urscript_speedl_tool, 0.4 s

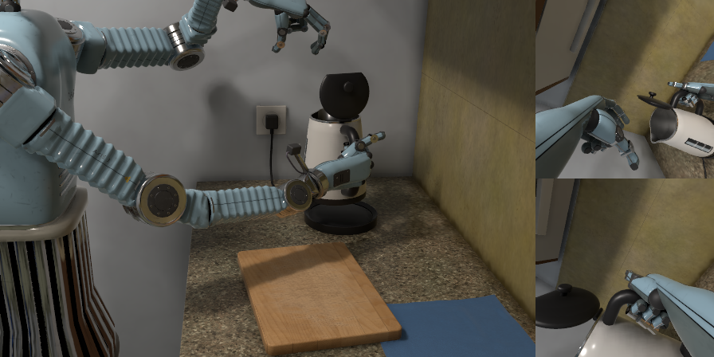R 196 407 1304, -5 -23 97, 100 -6 3, 0, tips 56 137 65, 24 64 61, 6 65 54, -13 63 53, -31 73 67. L 63 210 1381, -3 92 38, -100 -1 -6, 69, tips 16 -46 128, 26 -132 127, 7 -132 127, -9 -63 72, -21 -60 63. Camera 635, 0 36 93, 100 0 0

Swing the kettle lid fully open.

speedl(in_tool([0.031, -0.033, -0.115, -0.08, 0.01, -0.01]), a=5) # right
rq_move(255) # right
set_thumb([0.000, 0.000, 0.000]) # right
set_index([0.000, 0.000, 0.000]) # right
set_middle([0.000, 0.000, 0.000]) # right
set_ring([0.000, 0.000, 0.000]) # right
set_little([0.000, 0.000, 0.000]) # right
speedl(in_tool([0.000, 0.000, 0.000, 0.00, 0.00, 0.00]), a=5) # left
rq_move(91) # left
set_thumb([0.000, 0.000, 0.000]) # left
set_index([0.000, 0.000, 0.000]) # left
set_middle([0.000, 0.000, 0.000]) # left
set_ring([0.000, 0.000, 0.000]) # left
set_little([0.000, 0.000, 0.000]) # left
